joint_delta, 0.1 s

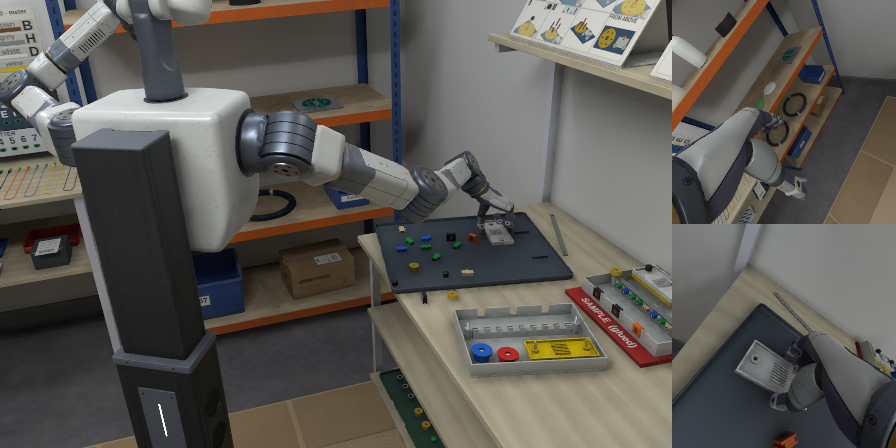R joints 45 40 -32 45 15 -67 72, 628 -597 18, 0 0 -100, 32 -95 0, 37, tips 15 11 124, 15 83 126, 6 44 73, -10 40 65, -22 39 59. L joints 96 57 -59 103 75 -98 40, 550 297 464, 0 0 -100, -100 0 0, 96, tips 15 12 123, 21 -106 124, 4 -106 125, -13 -107 122, -28 -104 102. Torso joints 765. Base. Camera -962 -608 814, 86 25 -44, 26 -97 -6

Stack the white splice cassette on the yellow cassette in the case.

R500505502512503489497482t501519498i502481497m500500497r500500497l501500497 L500499500499500500500500 B500500500
